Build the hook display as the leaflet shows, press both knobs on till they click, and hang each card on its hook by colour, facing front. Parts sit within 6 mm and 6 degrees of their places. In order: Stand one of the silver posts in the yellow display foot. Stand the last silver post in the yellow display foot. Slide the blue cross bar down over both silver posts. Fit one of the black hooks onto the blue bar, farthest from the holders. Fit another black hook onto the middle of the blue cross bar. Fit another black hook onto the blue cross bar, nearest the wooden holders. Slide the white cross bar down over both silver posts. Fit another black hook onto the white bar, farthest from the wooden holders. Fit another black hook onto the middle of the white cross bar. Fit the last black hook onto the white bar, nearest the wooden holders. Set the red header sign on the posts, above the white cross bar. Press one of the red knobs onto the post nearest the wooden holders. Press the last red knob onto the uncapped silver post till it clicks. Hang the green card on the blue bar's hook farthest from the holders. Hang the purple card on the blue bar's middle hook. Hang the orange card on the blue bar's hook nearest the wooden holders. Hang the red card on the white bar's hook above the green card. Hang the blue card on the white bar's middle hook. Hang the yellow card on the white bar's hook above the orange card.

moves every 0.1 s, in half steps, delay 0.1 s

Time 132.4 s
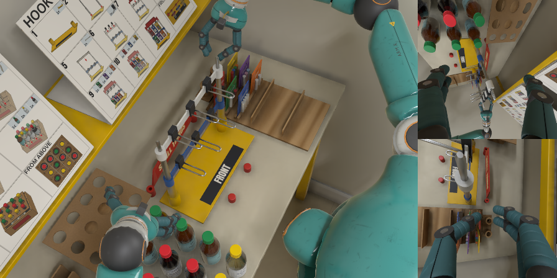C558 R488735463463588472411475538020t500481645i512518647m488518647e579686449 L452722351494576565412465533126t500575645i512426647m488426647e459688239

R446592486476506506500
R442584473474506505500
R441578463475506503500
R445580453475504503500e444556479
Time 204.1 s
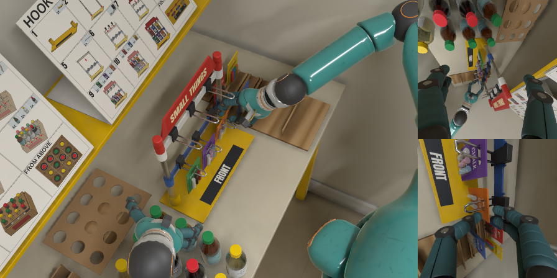C558 R498759432439575524433434535018t500482645i512517647m488517647e599692445 L464722345494576565412465533126t500575645i512426647m488426647e471688233

R547466477e540470496
R545472489497498497500e543474495
R540482509494498489500e539476493
R536474541490500486500
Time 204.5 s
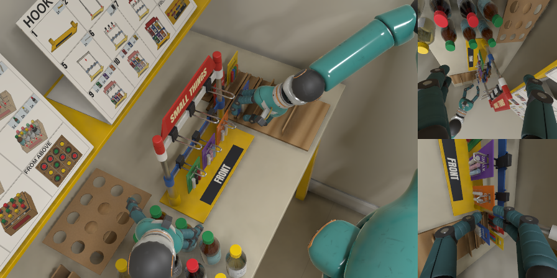C558 R508753429440577523432436535018t500482645i512517647m488517647e607686444 L464722345494576565412465533126t500575645i512426647m488426647e471688233

R537480566488500480500
R525494585487500478500
R506496596488500480500
R488504598488500480500
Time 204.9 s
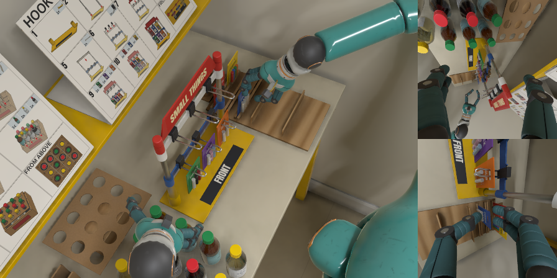C558 R514750442450585517425448540018t500482645i512517647m488517647e615681442 L464722345494576565412465533126t500575645i512426647m488426647e471688233

R474510597488498480500
R459516589490500481500
R447520583491500479500
R436524567493500480500e382528496
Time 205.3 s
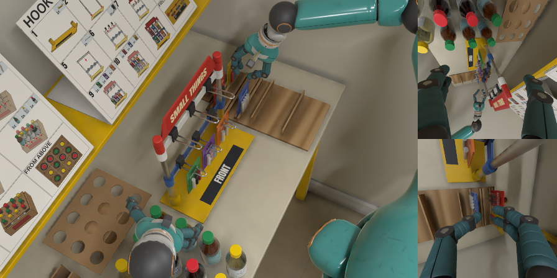C558 R508753464465593508417465544018t500482645i512517647m488517647e603685443 L464722345494576565412465533126t500575645i512426647m488426647e471688233

R430524555496502483500e375528484
R441524535499502487500
R458520520500502489500
R479516511
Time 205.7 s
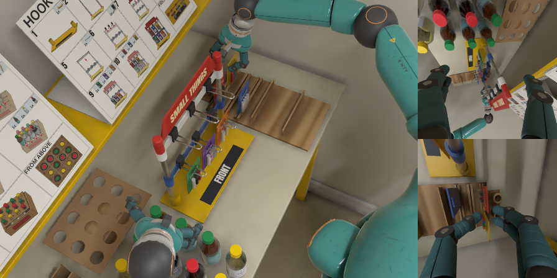C558 R495758474476597504414477545018t500482645i512517647m488517647e579691441 L464721345494576565412465533126t500575645i512426647m488426647e471688233

R492506503501500498500
R501500503
hold
hold
hold
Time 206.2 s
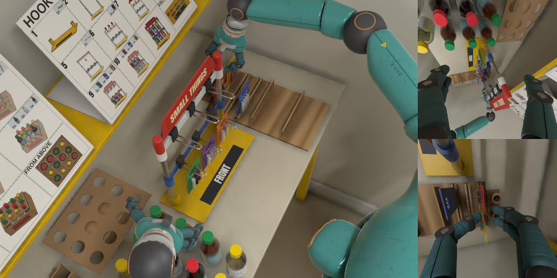C558 R494759475478597504414478545018t500482645i512517647m488517647e573693439 L464722345494576565412465533126t500575645i512426647m488426647e471688233

R498524499500502500500t500501500i500498500m500498500
R496546499t500505499i500496499m500496499
R496550499t500502499i500498499m500498499
R496536499502500501500t500500501i500501500m500501500
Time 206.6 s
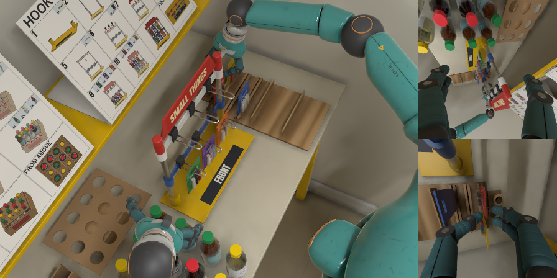C558 R493765475478597504414479546014t500484645i512515646m488515646e572696439 L464722345494576565412465533126t500575645i512426647m488426647e471688233

R498520499t500498501i500501501m500501501
hold
hold
hold
Rt500504500i500495500m500495500
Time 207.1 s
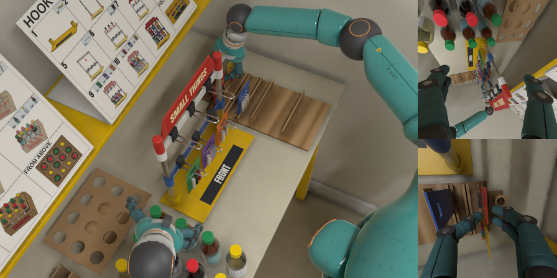C558 R493769475478597505414478546016t500483646i512516647m488516647e572698439 L464722345494576565412465533126t500575645i512426647m488426647e471688233

Rt500505500i500494500m500494500
Rt500505500i500494500m500494500
Rt500505500i500494500m500494500
Rt500505500i500494500m500494500
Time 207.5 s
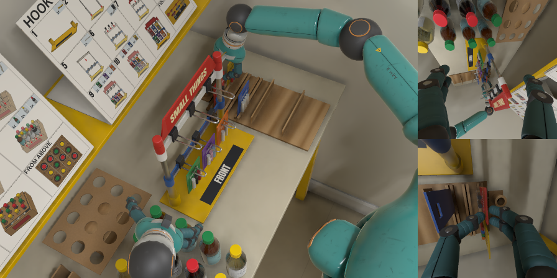C558 R493769475478597505414478546005t500488646i512510647m488510647e572698439 L464722345494576565412465533126t500575645i512426647m488426647e471688233

Rt500505500i500495499m500495499
Rt500503498
Rt500509495i500493496m500493496
Rt500514492i500489494m500489494
Rt500516492i500488494m500488494
R500498500
R500492500
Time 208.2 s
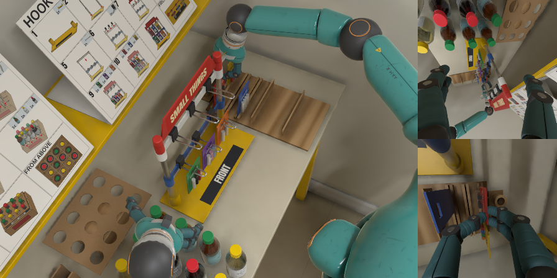C558 R493769475478597505414478546000t500491645i512506646m488506646e572698439 L464722345494576565412465533126t500575645i512426647m488426647e471688233

R500482500
R501468498
R503456497
R503452499
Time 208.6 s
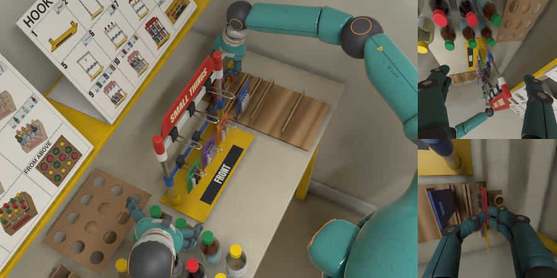C558 R493765474478597505414478546000t500491645i512506646m488506646e572697439 L464722345494576565412465533126t500575645i512426647m488426647e471688233

R504452500e504470500
R511444498498500499500
R523432496
R537424482496500500500
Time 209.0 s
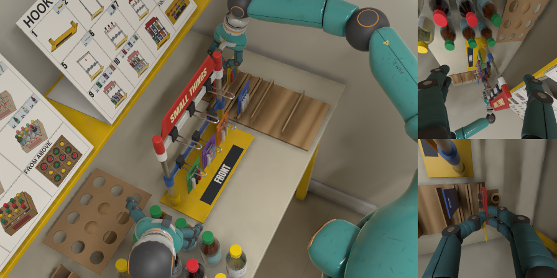C558 R494754474478597505414478546000t500491645i512506646m488506646e575690439 L464722345494576565412465533126t500575645i512426647m488426647e471688233

R549422467
R556430449497500501500
R554440433
R548452420
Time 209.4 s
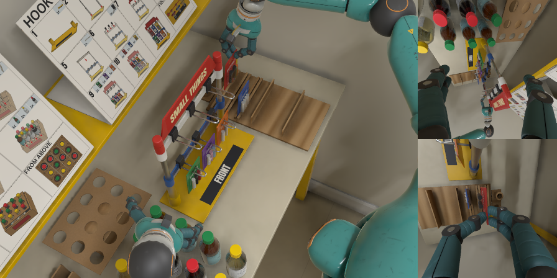C558 R504738467477597503414478547000t500491645i512506646m488506646e588682442 L464722345494576565412465533126t500575645i512426647m488426647e471688233

R541460411e557468496
R532468405
R521472399499500497500
R509478398
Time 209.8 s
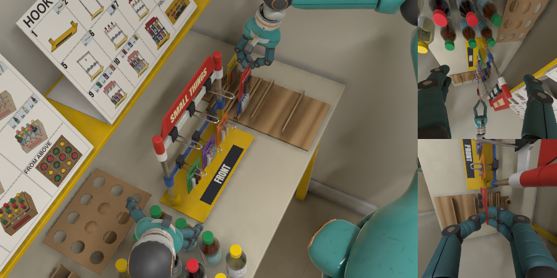C558 R513729449476597503415478547000t500491645i512506646m488506646e601675441 L464722345494576565412465533126t500575645i512426647m488426647e471688233

R497480396
R485486398
R474490396e448484491
R461494400501502498500e434482488
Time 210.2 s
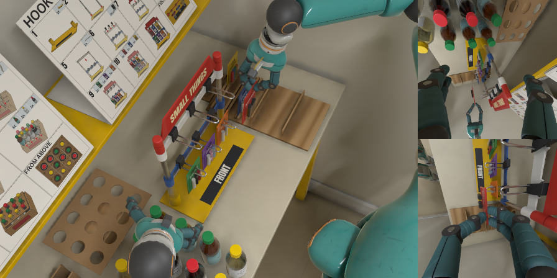C558 R513725427477597504414478547000t500491645i512506646m488506646e599673440 L464722345494576565412465533126t500575645i512426647m488426647e471688233

R453496405e421484483
R445500408e416488479
R441502413e413488471
R438502421e414492467
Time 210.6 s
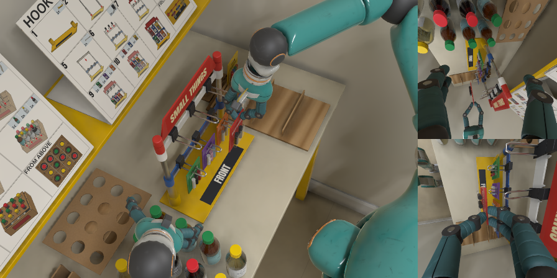C558 R503724406478597505415479548000t500491645i512506646m488506646e583669437 L464722345494576565412465533126t500575645i512426647m488426647e471688233

R442502433500500500500
R451506455
R464502478
R481500493
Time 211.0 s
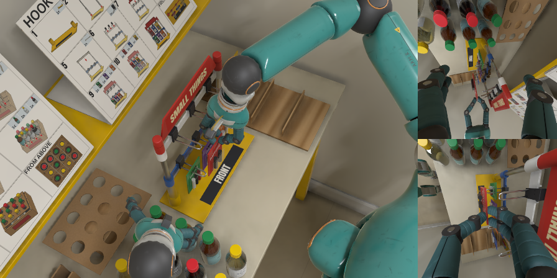C558 R491725392479598505415479548000t500491645i512506646m488506646e566668430 L464722345494576565412465533126t500575645i512426647m488426647e471688233

hold
hold
hold
hold
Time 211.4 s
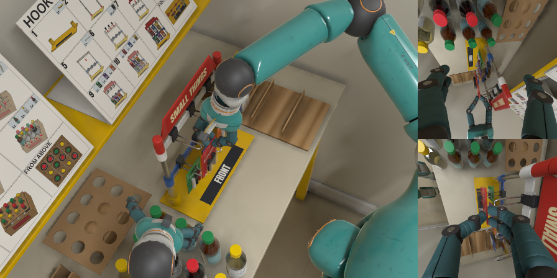C558 R488725391478597505415479548000t500491645i512506646m488506646e564669429 L464722345494576565412465533126t500575645i512426647m488426647e471688233

R492502505
R483502511
R480504514502500501500
R483502511501500503500
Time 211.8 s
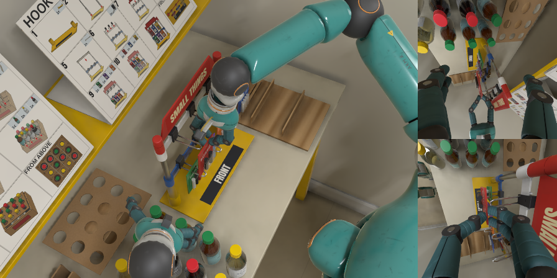C558 R486725393478597505415479548000t500491645i512506646m488506646e563669429 L464722345494576565412465533126t500575645i512426647m488426647e471688233

R483502511501500503500
R484500509502500505500
R482502508506500511500
R481502510509498516500
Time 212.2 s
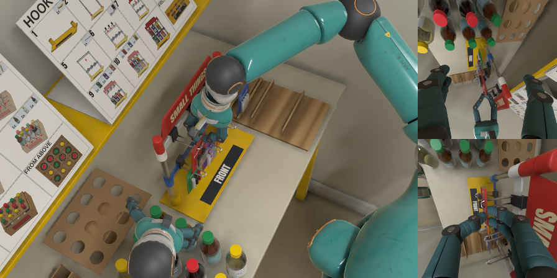C558 R482726395475597506415475547000t500491645i512506646m488506646e562670428 L464722345494576565412465533126t500575645i512426647m488426647e471688233

R480504512510496519500
R480506512511496521500
R482508513511498521500
R486506510508498518500
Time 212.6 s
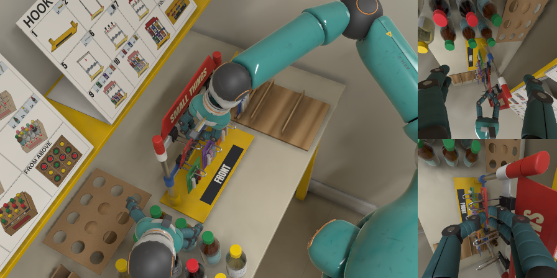C558 R478727397463592512418462543000t500491645i512506646m488506646e564671429 L464722345494576565412465533126t500575645i512426647m488426647e471688233

R492504505505498510500
hold
hold
hold
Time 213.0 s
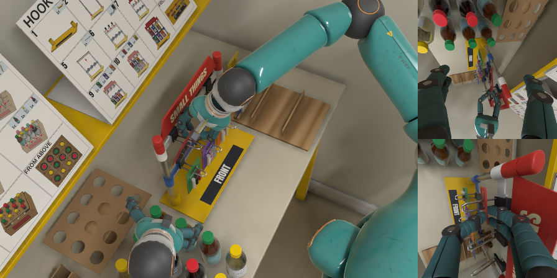C558 R476727399455588515421453540000t500491645i512506646m488506646e565672430 L464722345494576565412465533126t500575645i512426647m488426647e471688233

Rt500507497i500494498m500494498
Rt500499500i500499500m500499500
Rt500499500i500501500m500501500
Rt500498500i500503500m500503500
Rt500497499i500504499m500504499
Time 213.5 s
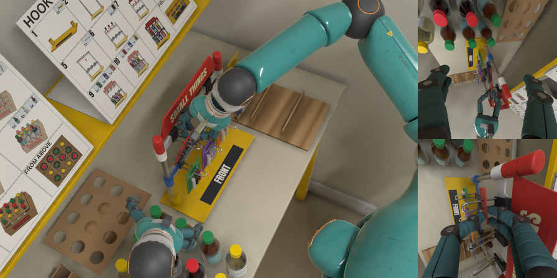C558 R476727399455588515421453540001t500489645i512508647m488507647e565672430 L464722345494576565412465533126t500575645i512426647m488426647e471688233

Rt500492500i500509500m500510500
Ri500508500
Rt500496500m500506500
Rt500499500
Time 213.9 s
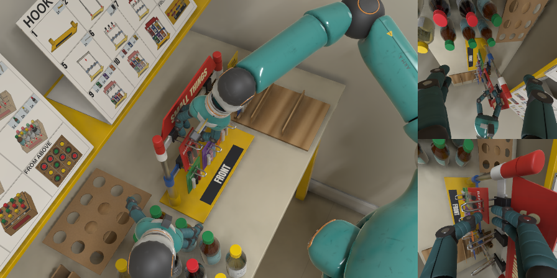C558 R476727399455588515421453540017t500482645i512516647m488516647e565672430 L464722345494576565412465533126t500575645i512426647m488426647e471688233

hold
hold
hold
hold
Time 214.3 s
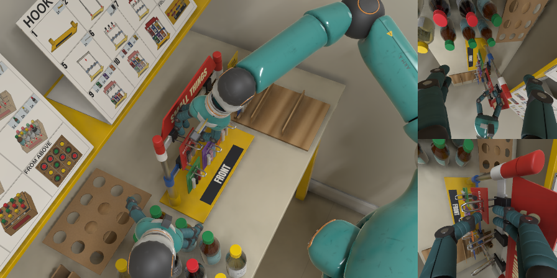C558 R476727399455588515421453540018t500482645i512517647m488517646e565672430 L464722345494576565412465533126t500575645i512426647m488426647e471688233

hold
hold
hold
R506480496e506484496
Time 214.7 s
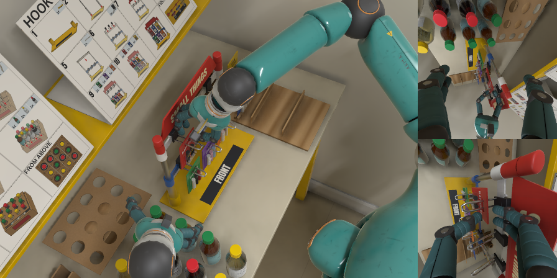C558 R476727399455588515421453540018t500482645i512517647m488517646e565672430 L464722345494576565412465533126t500575645i512426647m488426647e471688233

R513462494
R523458496
R530472505
R538484530
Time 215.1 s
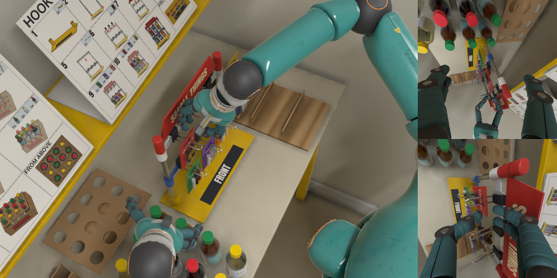C558 R480721398455588515421453540018t500482645i512517647m488517646e567668430 L464722345494576565412465533126t500575645i512426647m488426647e471688233

R542492557502502501500
R552496578501502503500
R560496589501502503500e594504529
R564496595501502503500
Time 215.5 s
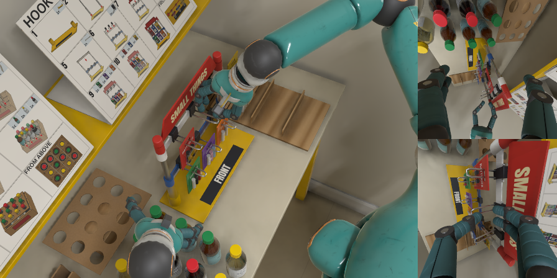C558 R490719411454587516422452541018t500482645i512517647m488517646e580669436 L464722345494576565412465533126t500575645i512426647m488426647e471688233

R563498593
R563512588501502503500
R561526577502502505500
R558550561504504506500
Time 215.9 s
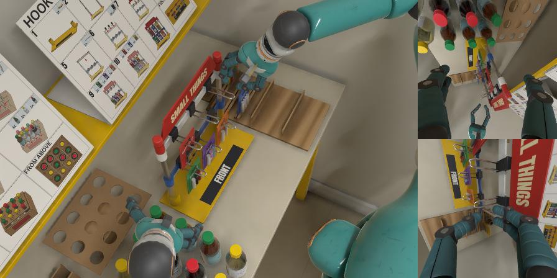C558 R503720430453586518424450542018t500482645i512517647m488517646e601671440 L464722345494576565412465533126t500575645i512426647m488426647e471688233

R554572549504504506500
R542594535504504506500
R525604525503504508500
R502610516504502506500
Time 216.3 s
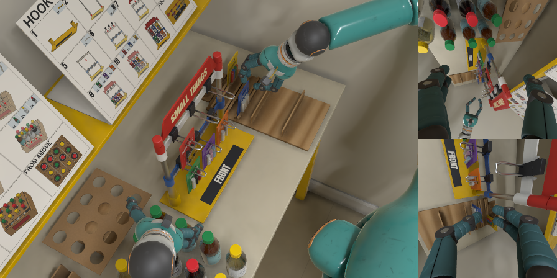C558 R514736440449583521428445542018t500482645i512517647m488517646e615676440 L464722345494576565412465533126t500575645i512426647m488426647e471688233

R484606509503502503500e465526512
R471588504501502503500
R465566502
R465552502
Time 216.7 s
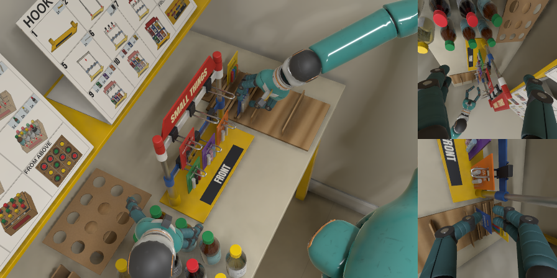C558 R510757442447582523430443542018t500482645i512517647m488517646e610682443 L464722345494576565412465533126t500575645i512426647m488426647e471688233

R466544500
R479526498
hold
hold
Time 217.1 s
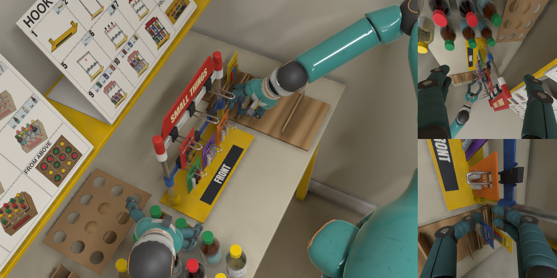C558 R504765442447582523430443542018t500482645i512517647m488517646e602687444 L464722345494576565412465533126t500575645i512426647m488426647e471688233

R500500500
hold
hold
hold
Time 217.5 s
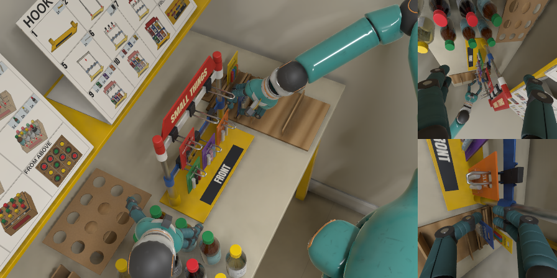C558 R504765442447582523430442542018t500482645i512517647m488517646e602687444 L464722345494576565412465533126t500575645i512426647m488426647e471688233

hold
R496500494
R491502490
R490502488
R494500489
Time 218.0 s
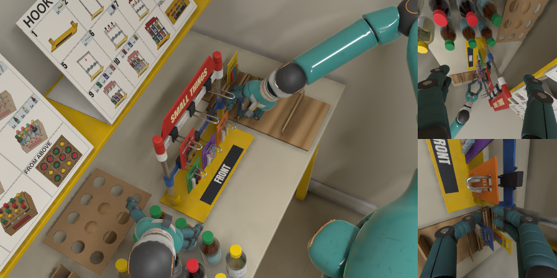C558 R503765440447582523430442542018t500482645i512517647m488517646e601687444 L464722345494576565412465533126t500575645i512426647m488426647e471688233

hold
hold
hold
hold
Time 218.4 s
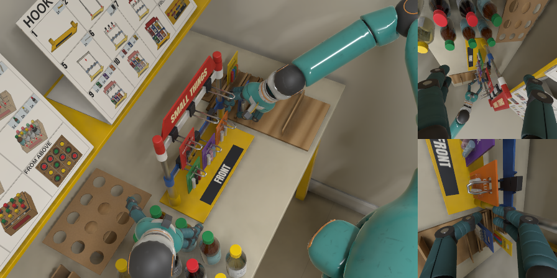C558 R502765439447581523430442542018t500482645i512517647m488517646e600688444 L464722345494576565412465533126t500575645i512426647m488426647e471688233

hold
hold
hold
hold
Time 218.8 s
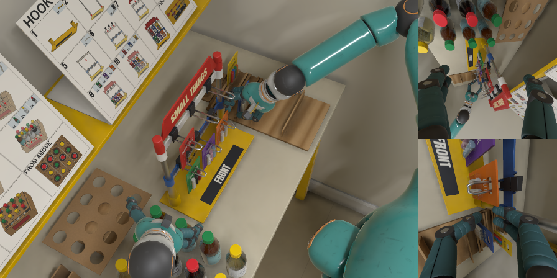C558 R502765439447581523430442542018t500482645i512517647m488517646e600688444 L464722345494576565412465533126t500575645i512426647m488426647e471688233

R511496511
R522486521
R534468524
R541454522
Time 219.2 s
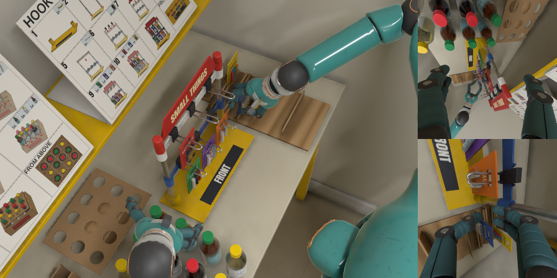C558 R505763442447582523430442542018t500482645i512517647m488517646e603687444 L464722345494576565412465533126t500575645i512426647m488426647e471688233

R538452525497500490500
R527458530493500480500
R514472542489498472500
R505488555488498470500e466490500
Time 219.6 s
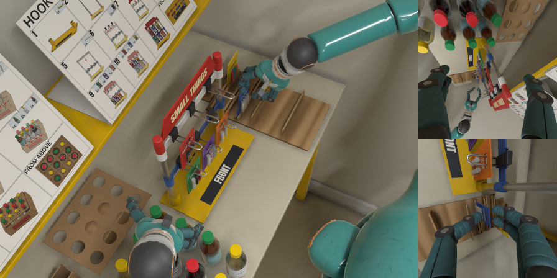C558 R513753448455587521425451544018t500482645i512517647m488517646e611681442 L464722345494576565412465533126t500575645i512426647m488426647e471688233

R492506565489498468500e444500502
R486518570490496470500e428510503
R486534553492496476500
R488532536495498481500
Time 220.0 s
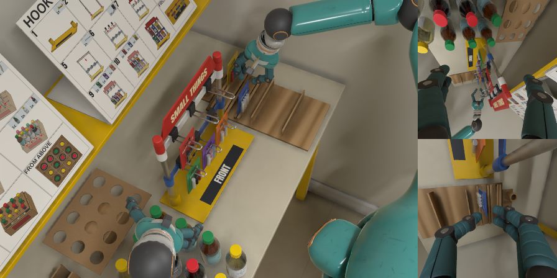C558 R512756461475596512415472545018t500482645i512517647m488517646e600681443 L464722345494576565412465533126t500575645i512426647m488426647e471688233

R493518519
hold
hold
R502500501500500500500
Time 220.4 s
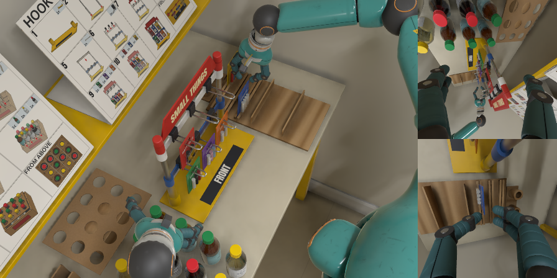C558 R511759465481598510413478545018t500482645i512517647m488517646e593684443 L464722345494576565412465533126t500575645i512426647m488426647e471688233

hold
R500500500
hold
hold
R499522502t500501500i500498500m500499500
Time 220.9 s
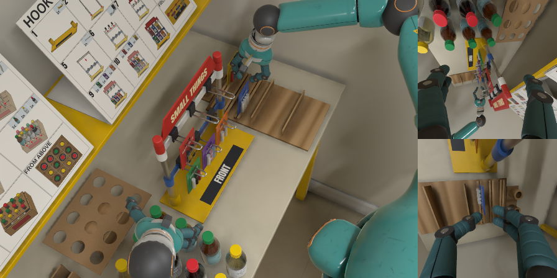C558 R511759465481598510413479545018t500482645i512517647m488517646e593684443 L464722345494576565412465533126t500575645i512426647m488426647e471688233

R497544503t500505499i500495499m500496499
R497550501t500501500i500498500m500499500
R497538501t500505499i500496499m500496499
R500522500t500498501i500502501m500501501
